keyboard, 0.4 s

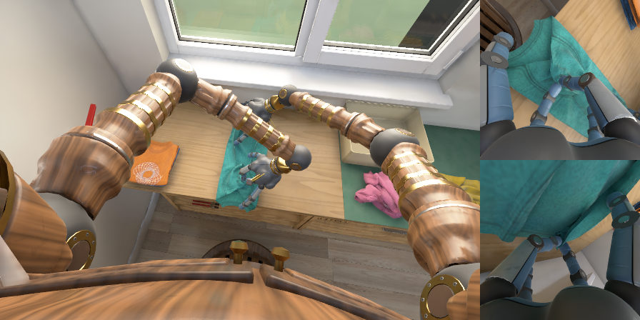R 2 834 647, -66 74 11, -73 -67 13, 0, tips 0 -8 178, 116 0 177, 0 10 181, -116 0 177. L 26 826 347, -55 83 9, -82 -56 13, 0, tips 0 10 177, 116 0 177, 0 -8 174, -115 0 177. Base. Camera 1710, 0 88 47, 100 0 0

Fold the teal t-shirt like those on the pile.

R> a1 f1 w1 L> f1 w1
